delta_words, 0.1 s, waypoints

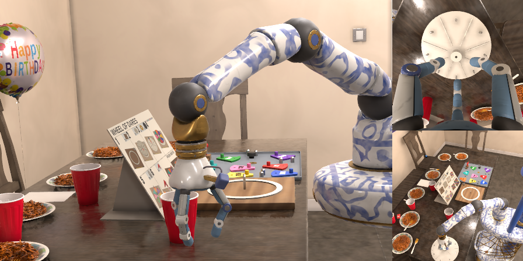R -20 387 1166, 1 100 0, -99 1 -12, 56, tips 0 -36 146, 31 18 147, -31 18 147. Base. Camera 1292, -1 16 99, 100 5 0

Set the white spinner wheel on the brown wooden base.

R left 1 down 41 away 3 tipaway 0 open 1t500500500i500501500m500501500 B500500500
